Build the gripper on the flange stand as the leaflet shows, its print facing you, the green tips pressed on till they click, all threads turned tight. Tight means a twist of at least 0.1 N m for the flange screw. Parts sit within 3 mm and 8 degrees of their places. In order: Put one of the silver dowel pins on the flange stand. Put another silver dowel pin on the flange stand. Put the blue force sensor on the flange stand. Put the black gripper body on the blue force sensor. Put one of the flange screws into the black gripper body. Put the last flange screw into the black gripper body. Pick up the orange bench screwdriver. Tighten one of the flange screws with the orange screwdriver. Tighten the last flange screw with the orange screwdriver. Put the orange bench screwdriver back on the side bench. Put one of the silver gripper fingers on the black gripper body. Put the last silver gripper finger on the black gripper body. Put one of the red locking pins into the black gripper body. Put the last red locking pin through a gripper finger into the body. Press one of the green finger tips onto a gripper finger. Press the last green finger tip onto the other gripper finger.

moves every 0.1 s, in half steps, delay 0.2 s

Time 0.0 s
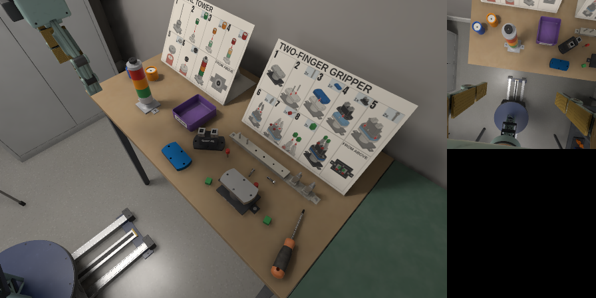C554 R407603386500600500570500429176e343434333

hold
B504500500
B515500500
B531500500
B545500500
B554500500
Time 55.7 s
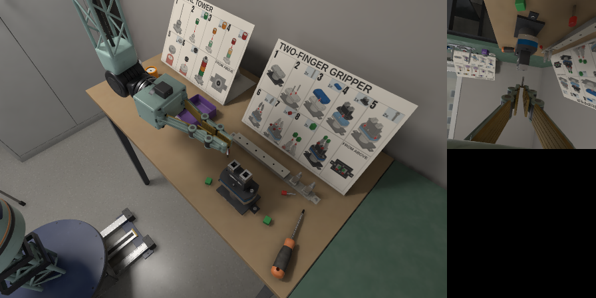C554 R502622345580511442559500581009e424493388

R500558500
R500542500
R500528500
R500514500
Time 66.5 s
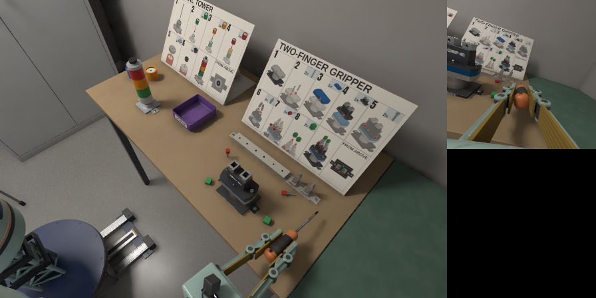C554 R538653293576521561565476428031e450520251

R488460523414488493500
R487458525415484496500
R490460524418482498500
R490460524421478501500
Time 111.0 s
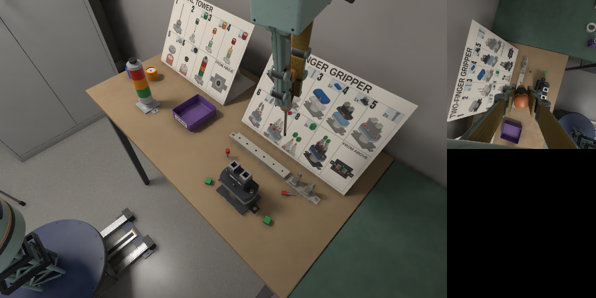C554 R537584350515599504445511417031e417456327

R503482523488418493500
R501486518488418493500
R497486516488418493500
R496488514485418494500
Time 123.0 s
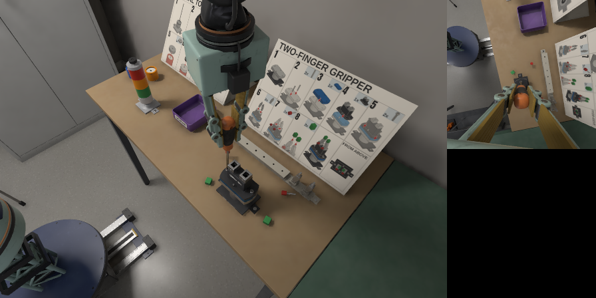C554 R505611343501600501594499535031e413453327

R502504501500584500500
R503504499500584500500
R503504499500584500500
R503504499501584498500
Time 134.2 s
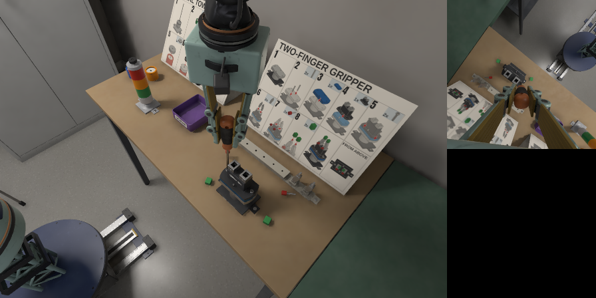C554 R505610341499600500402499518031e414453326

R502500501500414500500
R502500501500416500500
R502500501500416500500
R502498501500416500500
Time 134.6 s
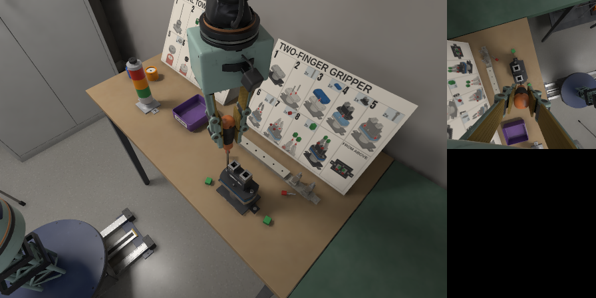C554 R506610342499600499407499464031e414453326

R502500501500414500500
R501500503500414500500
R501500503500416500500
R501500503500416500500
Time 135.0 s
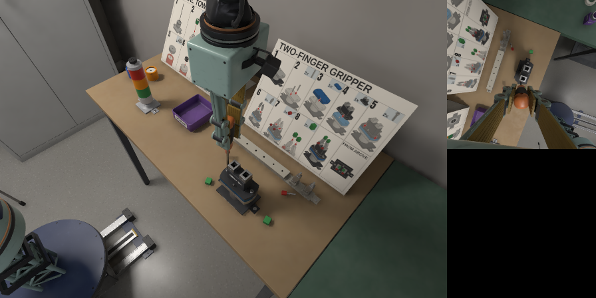C554 R506610342500600499451499413031e414453327

R501500503500414500500
R499500502500414500500
R499498502500416500500
R499498502500416500500
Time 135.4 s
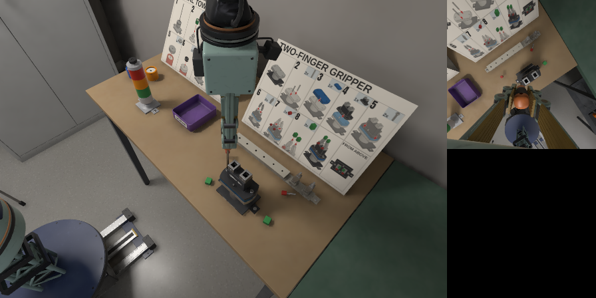C554 R506610342500600499503499400031e414453327

R499500502500418500500
R499500502500418500500
R497500501500418500500
R497498501500418500500
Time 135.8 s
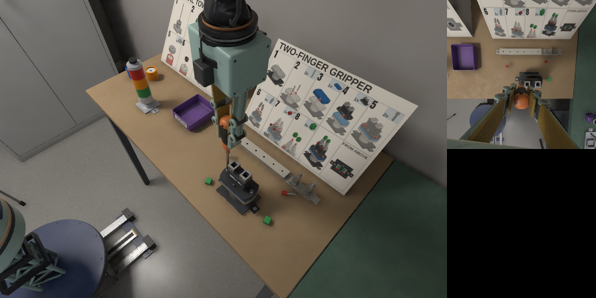C554 R506610343501600499566499424031e414453327

R497500501500418500500
R499498502500418500500
R497500501500418500500
R498500499500418500500
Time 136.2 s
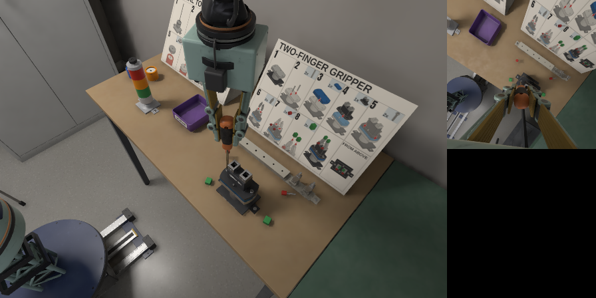C554 R506610343501600500597499475031e413453327

R498500499500418500500
R498500499500418500500
R498500499500416500500
R498502499500418500500
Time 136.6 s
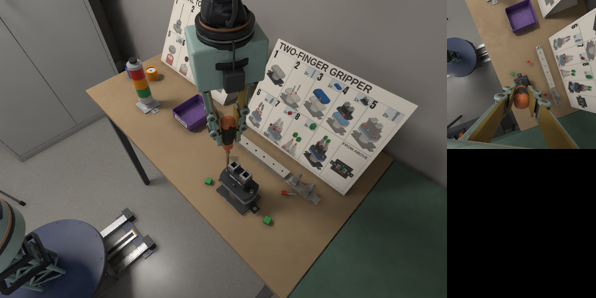C554 R505610343501600500596499526031e413452327

R498504499500448500500
R500506500500512500500
R502508501500564500500
R502506501500582500500
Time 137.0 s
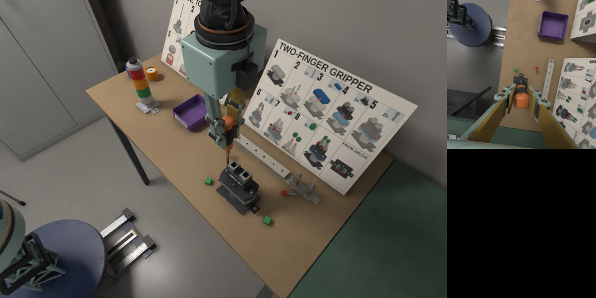C554 R505611343501600501570499571031e413452326

R502504501500584500500
R502504501500584500500
R502504501500584500500
R502504501500584500500
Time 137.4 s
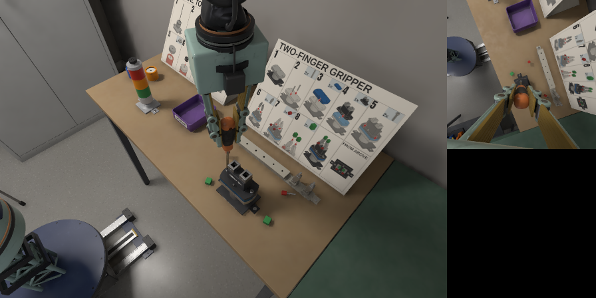C554 R505611343501600500598499521031e414453327

R503504499501584498500
R503504499501586498500
R503504499500586500500
R503504499500584500500
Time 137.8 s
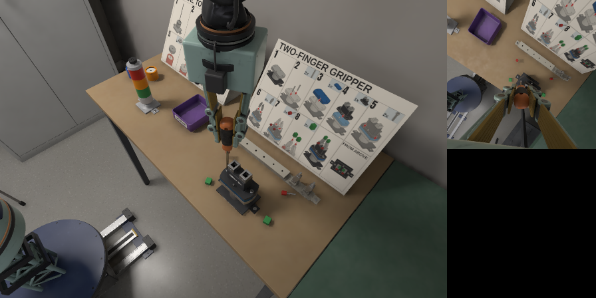C554 R506611343501600499592499461031e414453327

R503504499501584498500
R502504496501584498500
R502504496501584498500
R502504496501584498500
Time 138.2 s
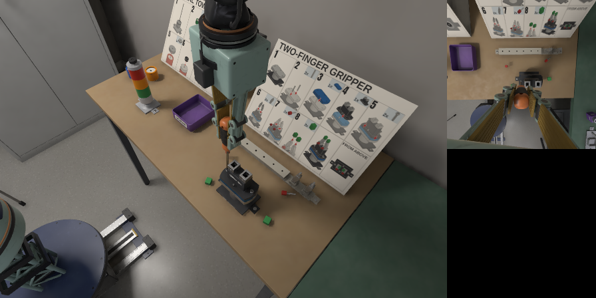C554 R506611343501600498552498415031e414454328

R501504498501584498500
R501504498498586499500
R501504498500586500500
R499504497501584498500
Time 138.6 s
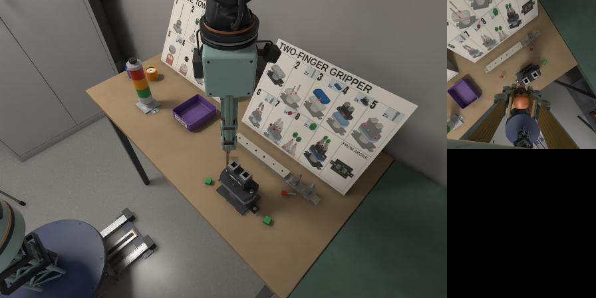C554 R506611342500600499502499400031e415454327

R497504497501584498500
R498504499500584500500
R498504499500584500500
R498504499500586500500
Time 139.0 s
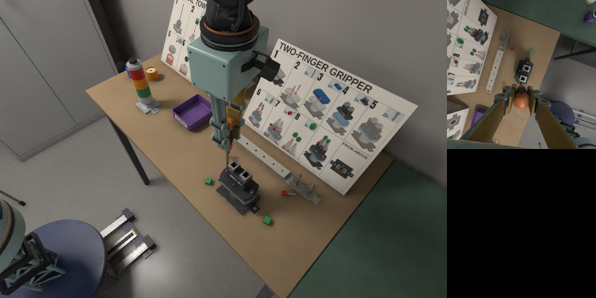C554 R506611342499600499444499417031e415454327

R498504499500588500500
R498504499500588500500
R498504499500588500500
R496504498501588498500
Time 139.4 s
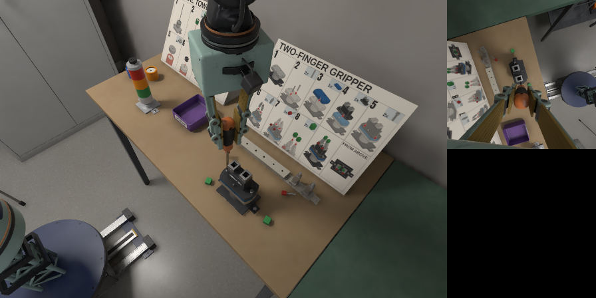C554 R506611342498600499404498473031e415454326

R498504499500586500500
R497504501500586500500
R499504502500584500500
R497504501500584500500
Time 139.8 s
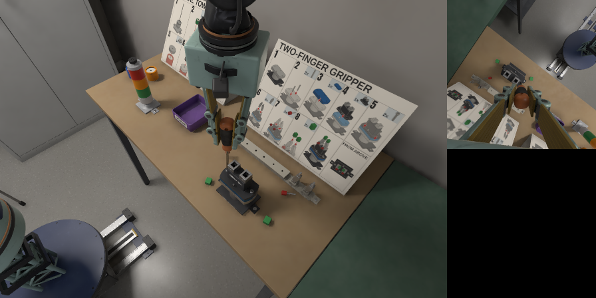C554 R505611342499600501406499535031e415454326

R499504502500584500500
R499504502500580500500
R500504500500552500500
hold
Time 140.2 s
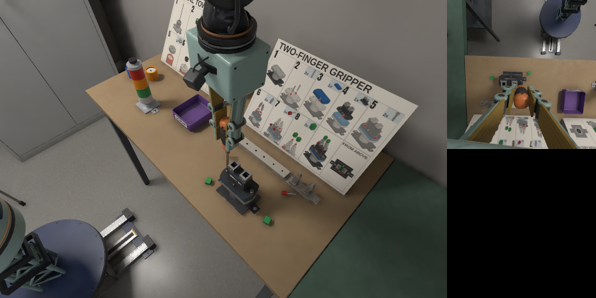C554 R505611342499600501443499582031e414453326

hold
hold
R500498500500464500500
R501494498500430500500
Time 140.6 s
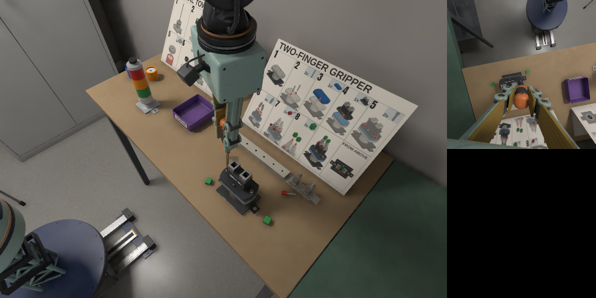C554 R505611342499600501457499590031e414453326

R501492498500414500500
R501494498500414500500
R503496499500414500500
R503498499500416500500
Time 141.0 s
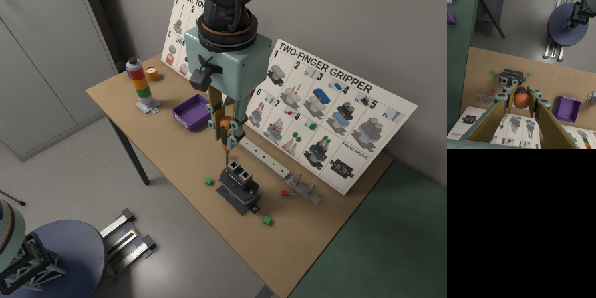C554 R505610342499600501420499560031e414453326

R503500499500416500500
R503500499500416500500
R503500499500414500500
R502500501500416500500
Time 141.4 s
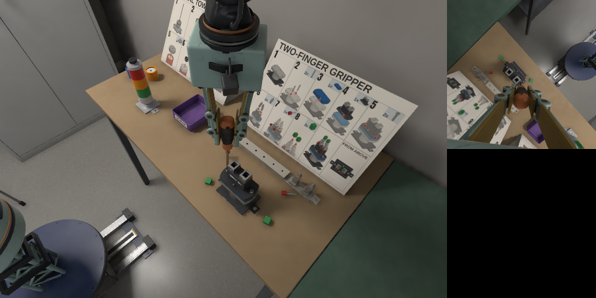C554 R505610342499600500401499511031e414453326

R502500501500416500500
R502500501500416500500
R502498501500414500500
R501500503500414500500
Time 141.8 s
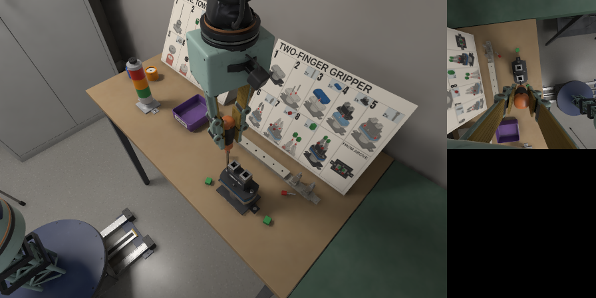C554 R506610342499600499417499444031e414454326

R501500503500414500500
R501500503500414500500
R501500503500416500500
R501498503500416500500
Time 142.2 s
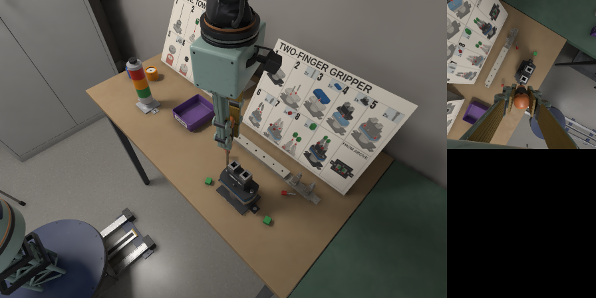C554 R506610342499600499465499406031e414454327

R499500502500414500500
R499500502500416500500
R499500502500418500500
R499498502500418500500
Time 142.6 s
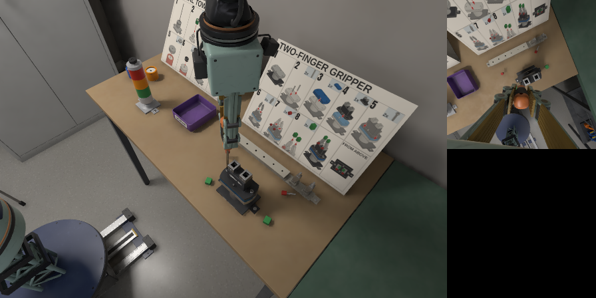C554 R506610342500600499526499404031e414453327

R499498502500418500500
R499500502500418500500
R497500501500418500500
R497500501500418500500
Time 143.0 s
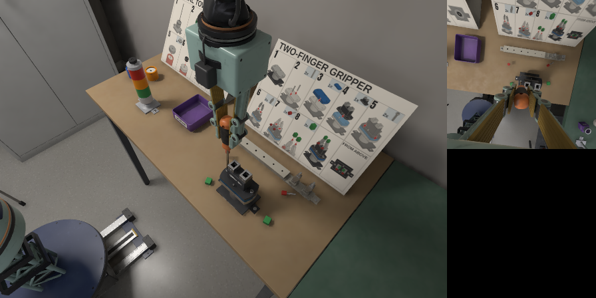C554 R506610343501600499576499435031e414453327

R497498501500416500500
R497500501500418500500
R498500499500418500500
R498500499500418500500
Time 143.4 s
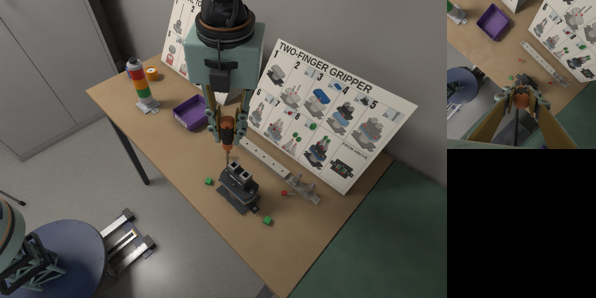C554 R506610343501600500599499490031e413453327

R498500499500418500500
R498502499500418500500
R498502499500418500500
R498504499502448501500
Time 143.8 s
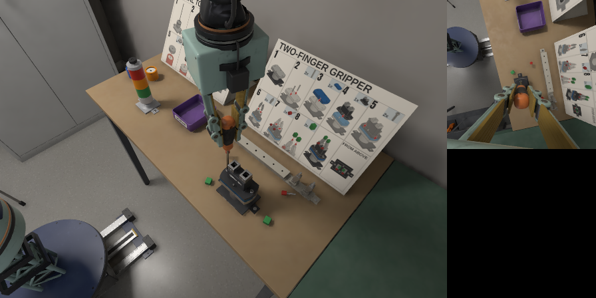C554 R505610343501600500588499547031e413452327

R500506500500512500500
R502506501500562500500
R501506503500582500500
R502504501500584500500
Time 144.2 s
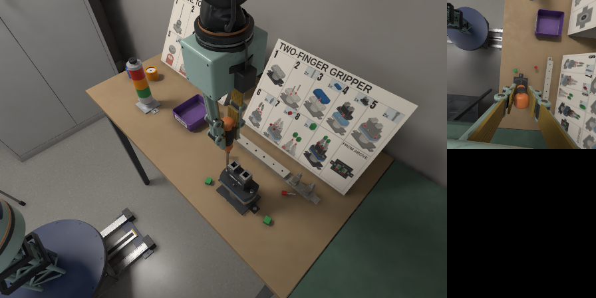C554 R505611343501600501579499561031e413453326

R502504501500584500500
R502504501500584500500
R502504501500584500500
R503504499501584498500
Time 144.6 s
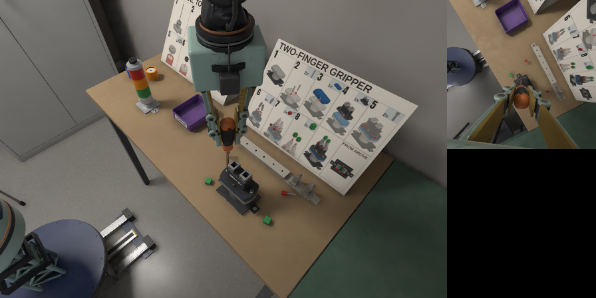C554 R505611343501600500600499505031e414453327

R503504499503584499500
R503504499503584499500
R503504499500584500500
R503504499500586500500
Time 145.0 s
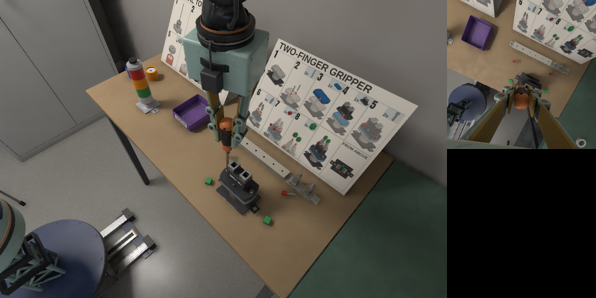C554 R506611343501600499585499447031e414453327

R501504498501586498500
R502504496501584498500
R502504496501584498500
R502504496500584500500
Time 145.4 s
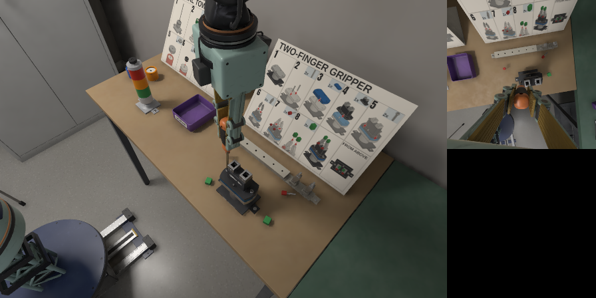C554 R506611343500600498545498411031e414454328

R501504498501584498500
R499504497501584498500
R499504497501584498500
R499504497500584500500
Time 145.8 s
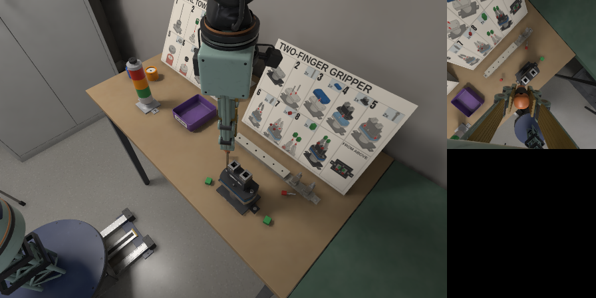C554 R506611342500600499478499402031e415454327

R498504499500584500500
R500504500500586500500
R498504499500586500500
R498504499500588500500
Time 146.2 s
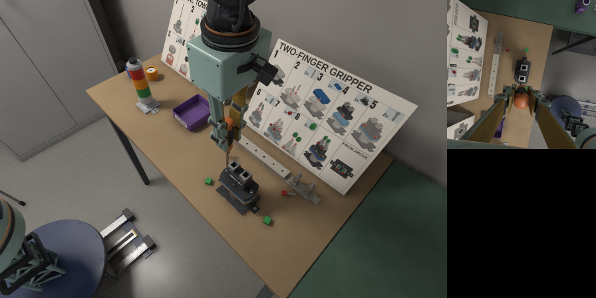C554 R506611342499600499426499432031e415454327

R498504499500588500500
R498504499500586500500
R498504499500588500500
R498504499500588500500
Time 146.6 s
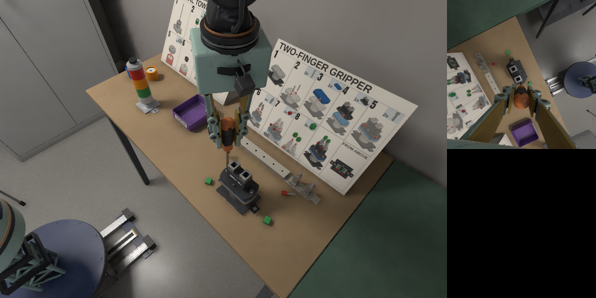C554 R505611342498600500401498489031e415454326

R497504501500586500500
R497504501500584500500
R497504501500584500500
R499504502500584500500
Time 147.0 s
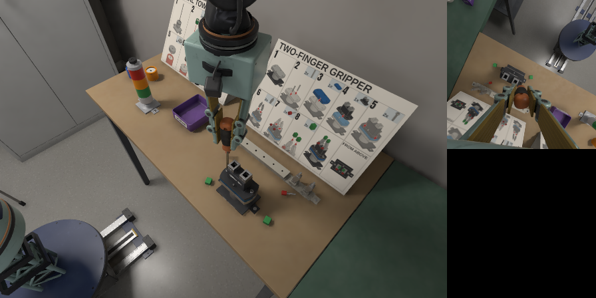C554 R505611342499600501410498543031e415454326

R499504502500578500500
R500504500500550500500
R500504500500520500500
hold
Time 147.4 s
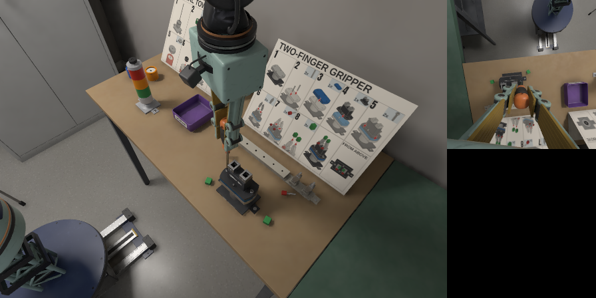C554 R505611342499600501454499589031e414453326

hold
R498498499500488500500
R499494497500472500500
R501492498500448500500
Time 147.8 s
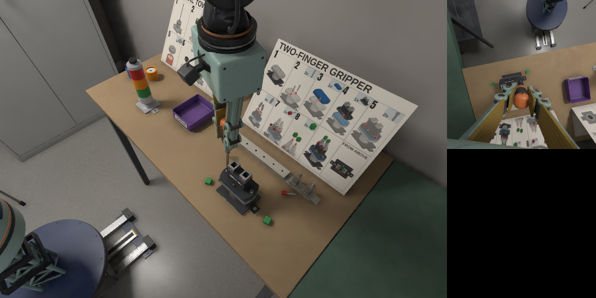C554 R505611342499600501457499590031e414454326

R503494499500430500500
R503498499500418500500
R503498499500416500500
R503498499500416500500
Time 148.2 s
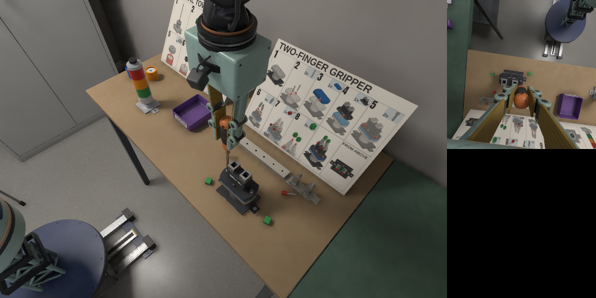C554 R505610342499600501424499565031e414453326

R503500499500414500500
R503502499500414500500
R503500499500414500500
R502498501500414500500
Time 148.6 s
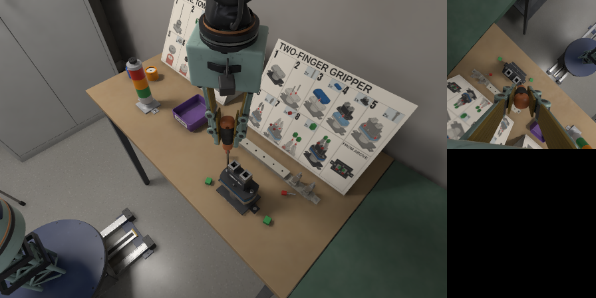C554 R505610342499600500400499509031e414453326

R502498501500414500500
R502500501500414500500
R502500501500414500500
R501500503500414500500
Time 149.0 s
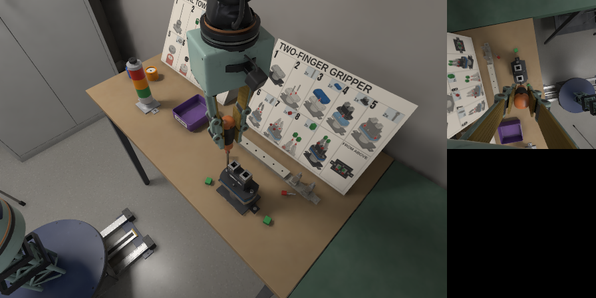C554 R506610342499600499410499456031e414454326

R501500503500414500500
R501500503500414500500
R501500503500414500500
R499498502500414500500
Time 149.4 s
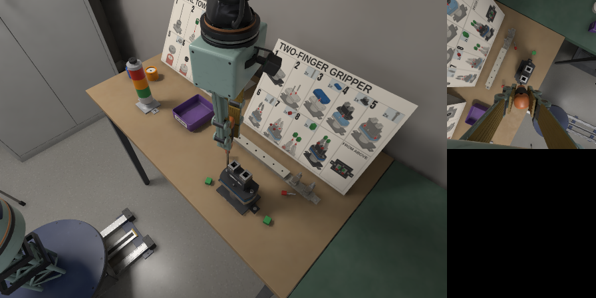C554 R506610342499600499453499412031e414454327

R499498502500414500500
R499500502500416500500
R499502502500418500500
R499502502500418500500
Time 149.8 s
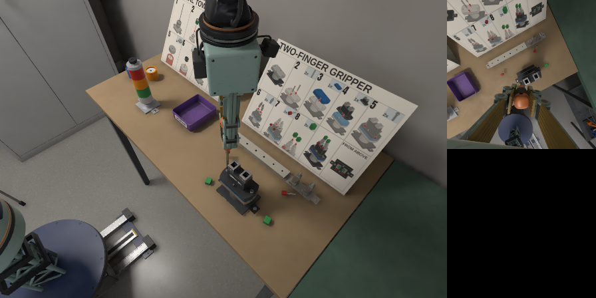C554 R506610342500600499514499401031e414453327

R499502502500424500500
R500502500500454500500
R500502500500484500500
R500500500500498500500
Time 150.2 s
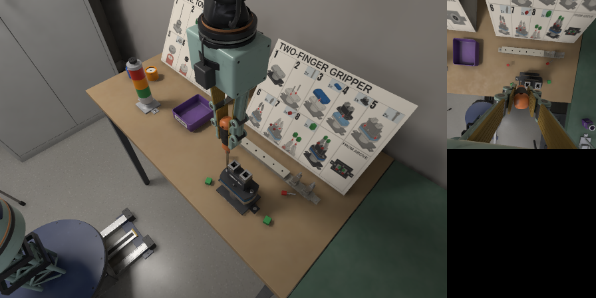C554 R506611343501600499570499429031e414453327

hold
R500500500500506500500
R501504498500534500500
R501506498500564500500
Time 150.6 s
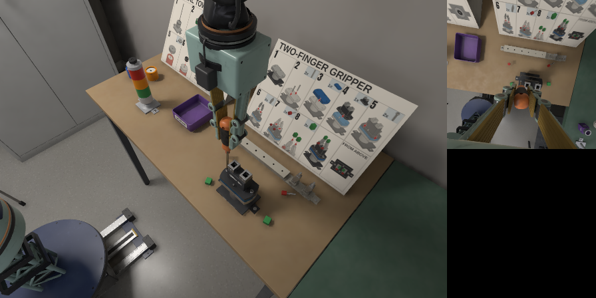C554 R506611343501600499572499430031e414453327

R501506498500578500500
R501504498500580500500
R501504498500580500500
R501504498500580500500
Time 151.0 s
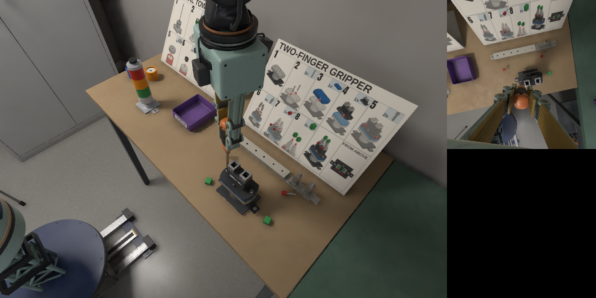C554 R506611343500600499534499406031e415454327

R499504497500580500500
R499504497499580497500
R499504497501580498500
R498504499500580500500
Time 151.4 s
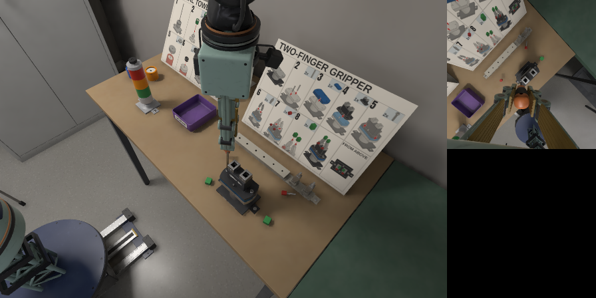C554 R506611342499600499477499403031e415454327

R499504497500582500500
R498504499498582499500
R498504499500582500500
R498504499500576500500
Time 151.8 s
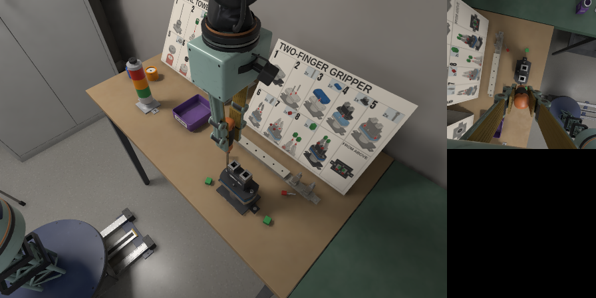C554 R506611342499600499428498431031e415454327

R498504499500558500500
R498504499501540498500
R500500500500498500500
hold
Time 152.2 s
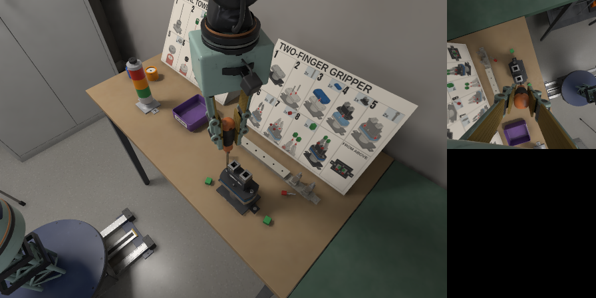C554 R506611342498600499404498470031e415454326

hold
R500500500
hold
hold
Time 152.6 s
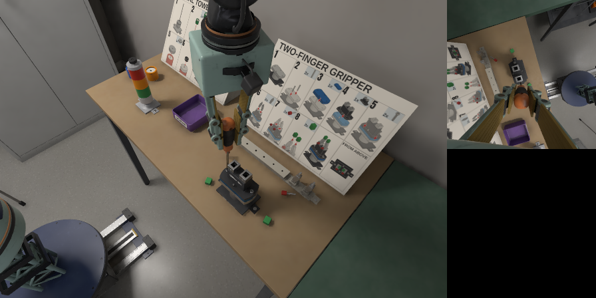C554 R506611342498600499406498467031e415454326

R500502500500506500500
R500504500500516500500
R500504500500518500500
R500504500501516498500
R500504500501512498500
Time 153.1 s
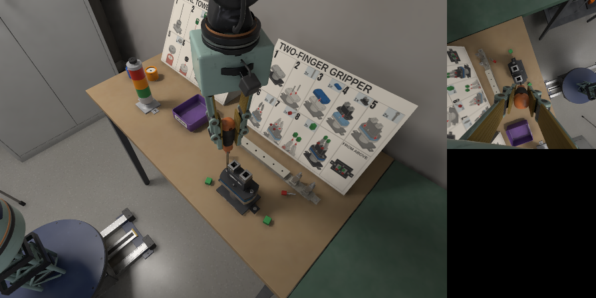C554 R506611342498600499404498474031e415454326

hold
hold
R500490500
R500474500
